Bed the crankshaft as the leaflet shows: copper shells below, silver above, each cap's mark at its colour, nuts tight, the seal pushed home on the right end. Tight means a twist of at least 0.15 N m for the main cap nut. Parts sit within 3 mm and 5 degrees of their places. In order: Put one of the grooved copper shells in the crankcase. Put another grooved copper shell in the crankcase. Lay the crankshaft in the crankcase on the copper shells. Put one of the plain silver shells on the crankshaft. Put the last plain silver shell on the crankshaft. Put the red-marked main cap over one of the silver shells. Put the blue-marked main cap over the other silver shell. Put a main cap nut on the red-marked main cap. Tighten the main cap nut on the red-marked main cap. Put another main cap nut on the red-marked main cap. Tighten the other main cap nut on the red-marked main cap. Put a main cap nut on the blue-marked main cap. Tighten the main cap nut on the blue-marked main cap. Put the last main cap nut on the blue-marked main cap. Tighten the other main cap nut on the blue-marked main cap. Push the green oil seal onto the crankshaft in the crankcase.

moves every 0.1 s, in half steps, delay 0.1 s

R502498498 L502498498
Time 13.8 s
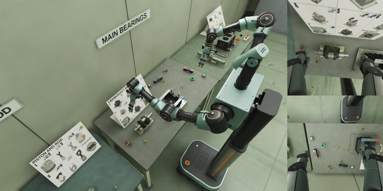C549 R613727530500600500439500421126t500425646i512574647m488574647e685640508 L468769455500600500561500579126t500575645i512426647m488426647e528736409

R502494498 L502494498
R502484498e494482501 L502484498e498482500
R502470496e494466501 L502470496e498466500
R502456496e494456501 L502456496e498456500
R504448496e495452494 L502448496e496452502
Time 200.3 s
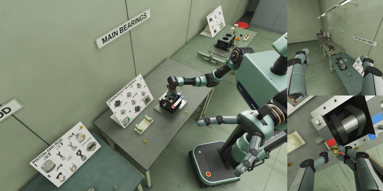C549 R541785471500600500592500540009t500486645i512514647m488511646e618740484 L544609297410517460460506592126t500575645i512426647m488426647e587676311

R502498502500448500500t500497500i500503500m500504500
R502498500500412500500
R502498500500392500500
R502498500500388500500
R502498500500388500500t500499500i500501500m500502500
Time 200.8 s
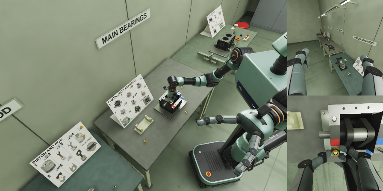C549 R540785472500600500556500583017t500482645i512518647m488515646e618740484 L544609298410517460460506592126t500575645i512426647m488426647e587676311

R504498500500388502500m500503501
R504498500500390502500t500499500
R502498502500390500500
R500498500500388500500t500499500m500501500
R502498500500388500500
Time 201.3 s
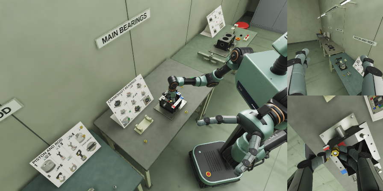C549 R541785472500600500456500590020t500481645i512519647m488518647e619740485 L544609298410517460460506592126t500575645i512426647m488426647e587676311

R502498500500390500500
R502498500500390500500
R502498500500390500500
R504498500500390500500
R502498502500388500500
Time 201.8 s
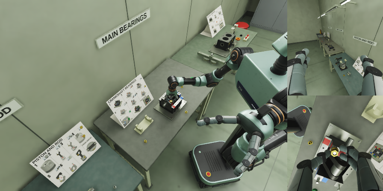C549 R540785471500600500400500508021t500480645i512519647m488519646e618740484 L544609298410517460460506592126t500575645i512426647m488426647e587676311

R502498502500390500500
R502498500500386502500
R502498500500388502500
R502498500502390500500
R502498500502390500500
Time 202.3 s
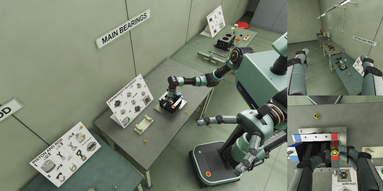C549 R541785472499600500444499417021t500480645i512519647m488519646e619740485 L544609298410517460460506592126t500575645i512426647m488426647e587676311

R502498500500390500500
R502498502500390500500
R502498502500388500500
R502498500500390500500
R502498502500388500500
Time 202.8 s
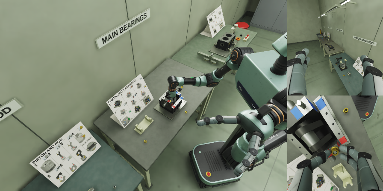C549 R541785472500600500542500409021t500480645i512519647m488519646e619740485 L544609298410517460460506592126t500575645i512426647m488426647e587676311

R502500502500394500500
R502500502500430500500
R502498502500474500500
hold
hold
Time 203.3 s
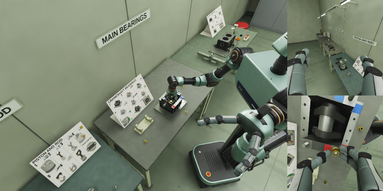C549 R541785472500600500592500460021t500480645i512519647m488519646e618740485 L544609298410517460460506592126t500575645i512426647m488426647e587676311

hold
hold
R502498498500504500500t500504500i500494500m500495500
R502498496500508500500
R502498498500510502500t500504500i500494500m500495500
R502498500500516502500t500504500m500496500
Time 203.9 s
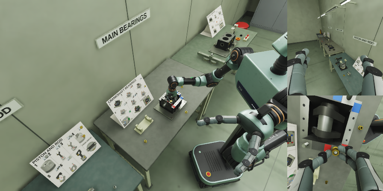C549 R540785472500600500590500457014t500483645i512514647m488515646e618740484 L544609298410517460460506592126t500575645i512426647m488426647e587676311

R502498500500538500500t500505498i500495498m500496499
R502498500500564500500t500511495i500490495m500492496
R502500500500588500500t500507497i500493497m500496498
R502498500500604500500t500507497i500493497
R502498500500614500500t500509496i500491497m500495498
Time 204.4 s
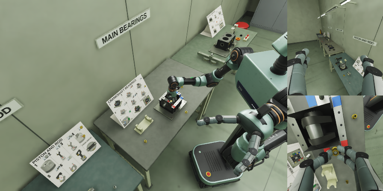C549 R541785472500600500554500416009t500486645i512512646m488511645e619740484 L544609298410517460460506592126t500575645i512426647m488426647e587676311

R502498500500612500500t500513494i500489495m500492496
R502498498500612500500t500515493i500487495m500490496
R502498498500616500500t500513494i500488495m500492496
R502498498500614500500t500516492i500486494m500490495
R502498498500614502500t500518491m500489495
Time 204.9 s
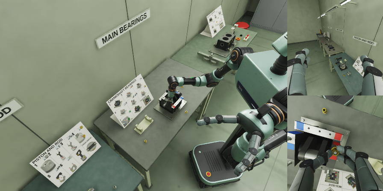C549 R541785472500600500453500412008t500486645i512512646m488511645e618740484 L544609298410517460460506592126t500575645i512426647m488426647e587676311

R500496498500616502500
R500496498500614500500i500485493
R500496498500614500500m500488495
R500498498500614500500
R500498498500614502500
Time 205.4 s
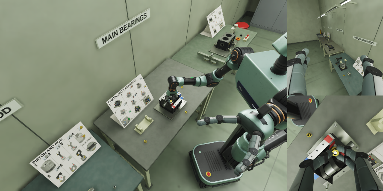C549 R541785472500600500400500498008t500486644i512512646m488510645e619740484 L544609298410517460460506592126t500575645i512426647m488426647e587677311

R498496498500616502500
R498496498498614500500
R498496498498614500500
R498498498500614500500
R498498498500616502500
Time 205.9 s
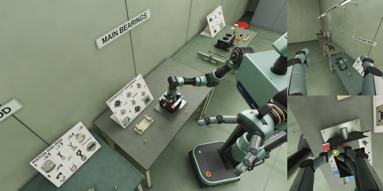C549 R541785472500600500451500587008t500486644i512512646m488511645e619740484 L544609298410517460460506592126t500575645i512426647m488426647e587677311

R498496500500614502500
R498496500498614502500
R498498500498614500500
R498498502500614500500
R498498502500608502500
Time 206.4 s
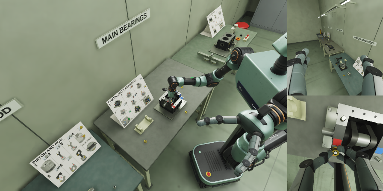C549 R541786471501600500553500585008t500486644i512512646m488511645e619740484 L544609298410517460460506592126t500575645i512426647m488426647e587677311

R498498502500572502500
R500496502500526502500
hold
R500498502500500502500
Rt500514494i500488495m500490496
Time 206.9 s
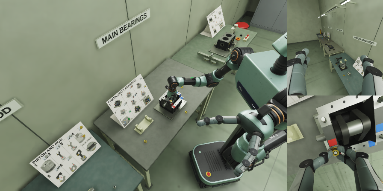C549 R541786471500600500583500555008t500486644i512512646m488511645e618740484 L544609297410517460460506592126t500575645i512426647m488426647e587677311

R500496502500498502500t500506498i500495499m500496499
R500498502500496502500t500499500i500501500m500501500
R500498502500492500500t500498500i500502500m500502500
R500498502500482500500t500497500i500503500m500503500
R502498502500448500500t500497500m500503500
R502498502500412500500t500499500
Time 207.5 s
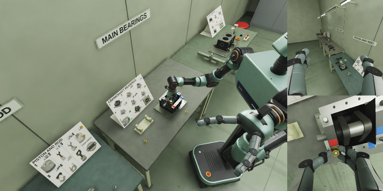C549 R540785471500600500579500561013t500484645i512515647m488513646e618740484 L544609298410517460460506592126t500575645i512426647m488426647e587676311

R502498500500394500500
R502498500500392500500
R504498500500390500500t500499500i500502499m500502500
R504498500500390500500
R504498502500390500500i500502500
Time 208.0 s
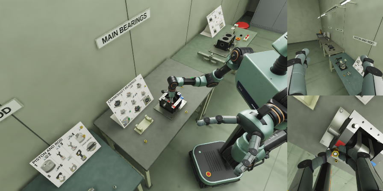C549 R540785472500600500497500600016t500482645i512516647m488516646e618740484 L544609298410517460460506592126t500575645i512426647m488426647e587676311

R502498502500390500500t500499500m500502500
R502498500500388500500t500499501
R502498500500390500500i500501500
R502498500500388500500t500499500
R502498500500390500500
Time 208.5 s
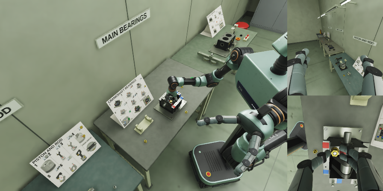C549 R541785472500600500412500548020t500481645i512518647m488518646e619740484 L544609298410517460460506592126t500575645i512426647m488426647e587676311

R502498500500390500500m500501501
R502498500500388500500
R502498502500390500500
R502498502500388500500
R502498500500388500500
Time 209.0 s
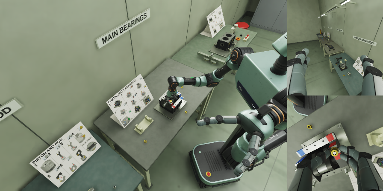C549 R541785472499600500414500449022t500480645i512519646m488519647e619740484 L544609298410517460460506592126t500575645i512426647m488426647e587676311

R502498500500388500500
R502498500500388500500
R502498500500388500500
R502498500500388500500
R502498500500390500500
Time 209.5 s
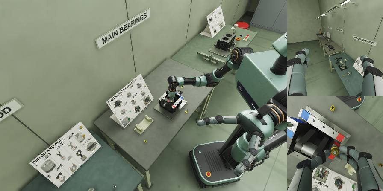C549 R540785472500600500501500400022t500480645i512519646m488519647e619740485 L544609298410517460460506592126t500575645i512426647m488426647e587676311

R502498500500388500500
R502498500500388500500
R502498502500388502500
R502498504500394502500
R502498502500428502500
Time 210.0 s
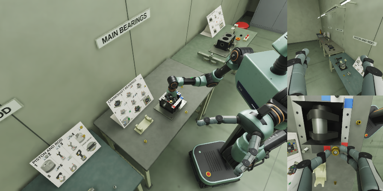C549 R540785472500600500586500449022t500480645i512519646m488519647e618740485 L544609298410517460460506592126t500575645i512426647m488426647e587676311

hold
R502498500500496500500
hold
R502498500500502500500t500502500i500497500m500496499
R502498500500512500500t500504500i500495500m500494499
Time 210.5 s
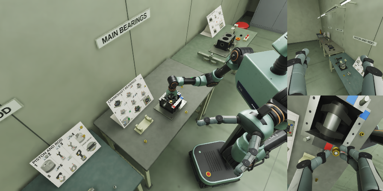C549 R540785472499600500598500479022t500480645i512519646m488519647e619740485 L544609298410517460460506592126t500575645i512426647m488426647e587676311

R504500500500522500500m500495500
R504500500500522500500t500504500i500495500m500496500
R504498500500520500500t500504500m500497500
R502498500500536500500t500503499i500497499m500497499
R502498500500560500500t500512495i500490496m500490496
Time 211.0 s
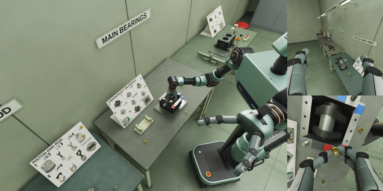C549 R541785472500600500592500461011t500485645i512513647m488513646e619740485 L544609298410517460460506592126t500575645i512426647m488426647e587676311

R502498500500586500500t500519490i500485493m500485493
R502498500500606500500t500517491i500487494m500487494
R502496500500616500500t500513495i500489496m500489496
R502496500500618500500t500515494i500488495m500488495
R502496500500616502500t500517492i500486494m500486494
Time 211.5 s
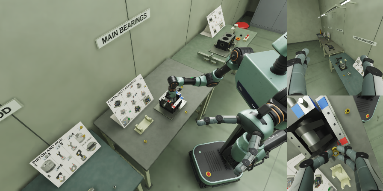C549 R541786472500600500527500404008t500486645i512512646m488512646e619740485 L544609298410517460460506592126t500575645i512426647m488426647e587676311

R502496498500616502500t500518491i500485494m500485494
R500496498500618500500t500515493i500487495m500488495
R500498500500616500500t500517492i500487494m500487494
R500498500500616500500t500516493i500488495m500488495
R500498500500620500500t500515493m500489495
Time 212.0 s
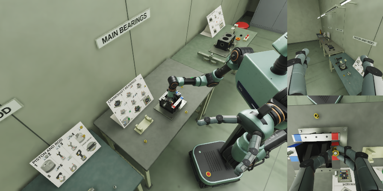C549 R541786472499600500427499431008t500486645i512512646m488511646e619740485 L544609298410517460460506592126t500575645i512426647m488426647e587676311

R500498500500618500500i500489495
R500498500500616500500t500514494
R498498500500616500500m500490496
R498496500498616500500
R500496500498614500500t500514494i500490496
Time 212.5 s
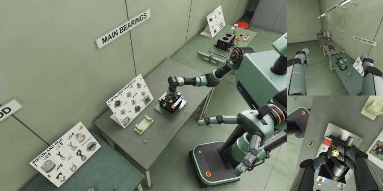C549 R541786472500600500406500534008t500486645i512511646m488511646e619740484 L544609298410517460460506592126t500575645i512426647m488426647e587677311

R498498500500616500500
R498498500500620500500t500513494i500491496
R500498502500616500500m500491496
R500498502500616500500
R500498502500618500500
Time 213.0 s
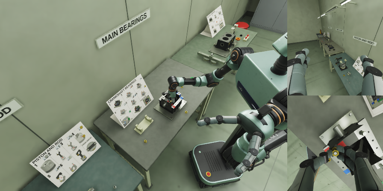C549 R541786472500600500486500599008t500486645i512511646m488511646e619740484 L544609297410517460460506592126t500575645i512426647m488426647e587677311

R500498502500616502500
R500498502500618502500
R500498502498618500500
R500498502498614500500t500514494i500490496m500489495
R502498502500574500500
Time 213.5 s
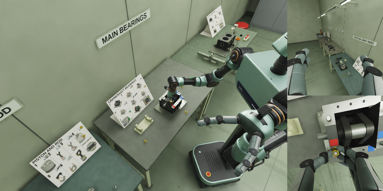C549 R541786472500600500582500558008t500486645i512512646m488512646e619740484 L544609298410517460460506592126t500575645i512426647m488426647e587677311

R502498502500528500500
Rt500512495i500491496m500490496
R502498502500500502500t500509496i500493497m500493497
hold
Rt500507497i500494498m500494498
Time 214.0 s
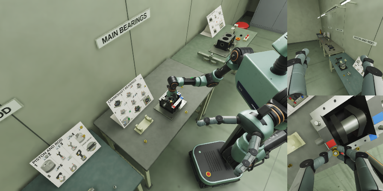C549 R541786472500600500592501538009t500486645i512512646m488512646e619740485 L544609297410517460460506592126t500575645i512426647m488426647e587676311

R502498502500498500500t500503499i500498499m500498499
R502498502500496500500t500499500i500501500m500501500
R502498502500492500500t500498500i500502500m500502500
R502498502500484500500t500497500i500503500m500504500
R502498502500450500500t500496500i500504500m500504500
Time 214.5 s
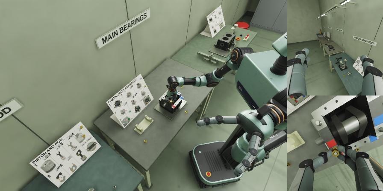C549 R541786472500600500590500543012t500484645i512514646m488513646e619740485 L544609298410517460460506592126t500575645i512426647m488426647e587676311

R502498500500412502500
R502498500500392502500t500499500i500503500m500503500
R504498500500390500500i500502500
R502498500500388500500t500499500i500502500m500502500
R502498500500388500500
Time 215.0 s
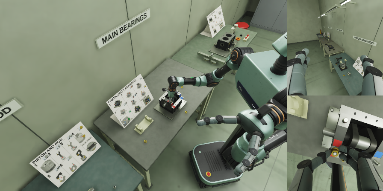C549 R541786472500600500528501596020t500481645i512518646m488518646e619740485 L544609298410517460460506592126t500575645i512426647m488426647e587676311

R502498500502388500500
R502498500502388502500
R502498500500390502500
R504498500500388500500
R502498500500390500500
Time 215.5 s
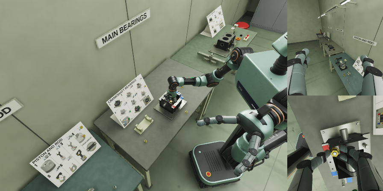C549 R541786472499600500430499572022t500480645i512519646m488519646e619740485 L544609298410517460460506592126t500575645i512426647m488426647e587676311

R502498500500390500500
R502498502500388500500
R502498502502388500500
R502498500502390500500
R502498498500388500500
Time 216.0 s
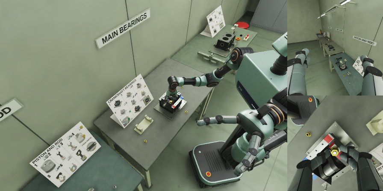C549 R541786472499600500403500476022t500480645i512519646m488519646e619740485 L544609298410517460460506592126t500575645i512426647m488426647e587676311

R502498500500390500500
R502498502500390500500
R502498502500390500500
R502498500500390502500
R502498500500388502500
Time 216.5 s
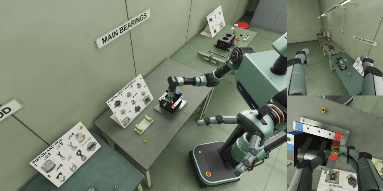C549 R541786472500600500472500404022t500480645i512519646m488519646e619740485 L544609298410517460460506592126t500575645i512426647m488426647e587676311

R502498500502390500500
R502498500502390500500
R502498500500392500500
R504498502500390500500
R504498502502394500500
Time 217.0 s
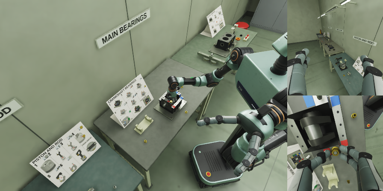C549 R540786472500600500568500427022t500480645i512519646m488519646e619740485 L544609298410517460460506592126t500575645i512426647m488426647e587676311

R502498502502430500500
hold
R502496500500496500500
hold
R502498500t500503500i500497500m500497500
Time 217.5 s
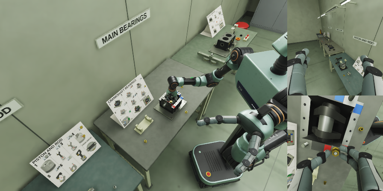C549 R541786472500600500592500461022t500480645i512519646m488519646e619740484 L544609298410517460460506592126t500575645i512426647m488426647e587676311

R502500500500508502500t500504500i500495500m500496500
R502498498500516502500t500504500m500496500
R502498498500518500500t500504500i500495500m500496500
R502498500500518500500t500502500i500499500m500499500
R502498500500536500500t500506497i500495498m500495498
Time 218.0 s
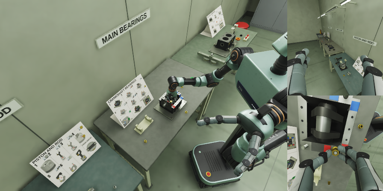C549 R541786472499600501587501451012t500484645i512514647m488514646e619740484 L544609298410517460460506592126t500575645i512426647m488426647e587676311

R504498500498560500500t500514494i500489496m500490496
R504498500498586500500t500511495i500492496m500493497
R504498500500604500500t500511495i500492496m500493497
R502498500500610500500t500514494i500490496m500492497
R502498500500610500500t500516493i500488495m500490496
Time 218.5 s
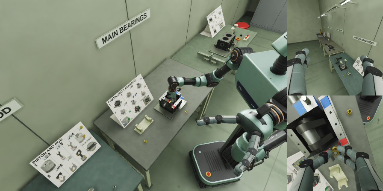C549 R541786472500600500534500406009t500486644i512512646m488511645e619740484 L544609298410517460460506592126t500575645i512426647m488426647e587676311

R502498500500614500500t500519491i500486494m500488495
R502498498500614500500t500520490i500484493m500486494
R502498498500614502500t500521489i500483493m500485493
R502498498500612502500i500484493
R502498498500612500500
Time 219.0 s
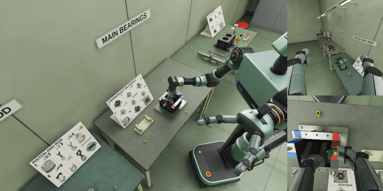C549 R541786472499600500435500424008t500486644i512512646m488511645e619740484 L544609298410517460460506592126t500575645i512426647m488426647e587676311

R502498498500614500500
R500498498500614500500t500520490m500486494
R500498498498612500500
R500498498498610500500
R500498498500610500500
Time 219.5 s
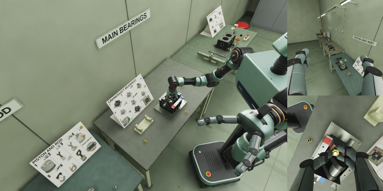C549 R541786472499600500402499519008t500486644i512512646m488511645e619740485 L544609298410517460460506592126t500575645i512426647m488426647e587677311

R498498498500614500500
R498498500500614500500
R498498500498614502500
R498498500498608502500
R498498500500588500500
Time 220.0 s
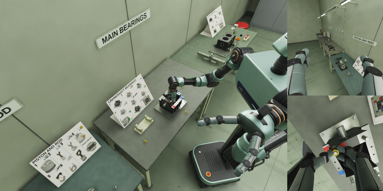C549 R541786472499600500467500594008t500486644i512512646m488511645e619740484 L544609297410517460460506592126t500575645i512426647m488426647e587677311

R498498500500562500500t500519490i500485493
R498498502500532502500
R500498502498512502500
hold
hold
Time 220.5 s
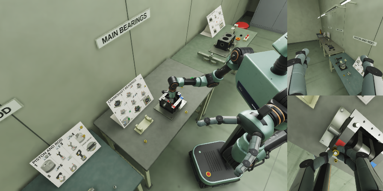C549 R541786471500600500506500600008t500487644i512512646m488511645e619740484 L544609297410517460460506592126t500575645i512426647m488426647e587677311

R498498502500496500500t500516493i500488495m500488495
R498498502500494500500t500506497i500495498m500495498
R500498502500492502500t500499500i500501500m500501500
R498498502500486502500t500498500i500502500m500502500
R498496504498476500500t500497500i500503500m500504500
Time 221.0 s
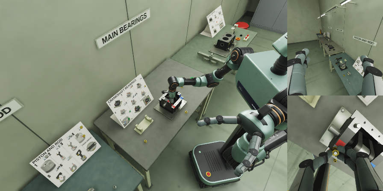C549 R541786471500600501501499600010t500485645i512513646m488512645e619740484 L544609297410517460460506592126t500575645i512426647m488426647e587677311

R498494504498468500500i500503500
R500496502500478500500
hold
hold
hold
hold
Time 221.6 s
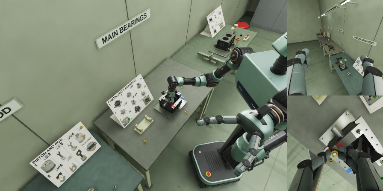C549 R540786472500600500485500599017t500482645i512516646m488515645e618740484 L544609298410517460460506592126t500575645i512426647m488426647e587676311

hold
hold
R502498502
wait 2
R506498499500508500500t500498501i500497501m500499501
R506498499500514500500i500496501m500498501
R506498499500514500500i500496500m500497501
R504498500500508500500i500494499m500496500
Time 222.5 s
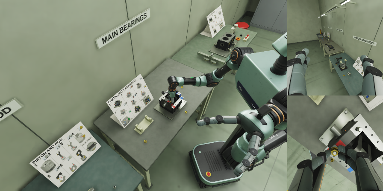C549 R541786472500600500491500600016t500480645i512514647m488514646e619740485 L544609298410517460460506592126t500575645i512426647m488426647e587676311

R502500500500504500500i500494500m500495500
R502498500500504500500i500499500m500495500
R502498498500504500500i500501500m500495500
R502498498500506502500m500495500
R502498500500508502500t500507498i500493498m500495498
